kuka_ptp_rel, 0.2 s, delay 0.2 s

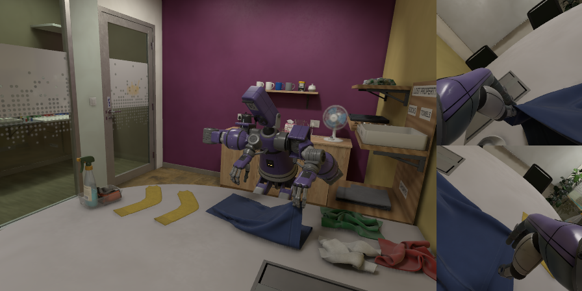R joints 132 17 -89 110 59 -102 104, 522 19 135, 2 -1 -100, 96 -27 2, 43, tips 15 18 124, 21 76 125, 4 76 125, -13 76 122. L joints 97 47 -30 81 51 -73 11, 695 347 168, 21 -2 -98, -98 5 -21, 0, tips 15 -40 125, 22 -52 126, 6 -50 126, -13 -47 122. Torso joints 269. Base. Camera 1703 565 617, -84 -49 -22, -51 86 4

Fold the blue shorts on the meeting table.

R: PTP_REL {A1 -2.04, A2 -1.53, A3 -2.29, A4 0.61, A5 -1.76, A6 -0.42, A7 4.32}
R: GRIP(56.4)
L: PTP_REL {A1 -0.07, A2 0.01, A3 -0.01, A4 0.03, A5 -0.02, A6 0.04, A7 0.02}
L: GRIP(0.1)
